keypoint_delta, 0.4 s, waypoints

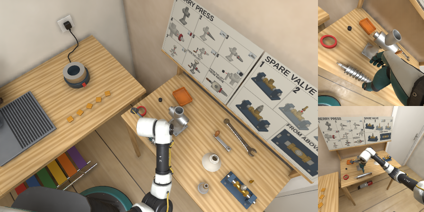R -11 1003 365, -16 98 -14, 74 21 64, 67, tips 15 6 125, 21 88 125, 4 88 125, -12 89 122, -27 88 110. Base. Camera 1968, 0 89 46, 100 0 0

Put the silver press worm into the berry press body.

R487582486497499498504501504t500499500i500500500m500500500r500500500l499503499 B500500500
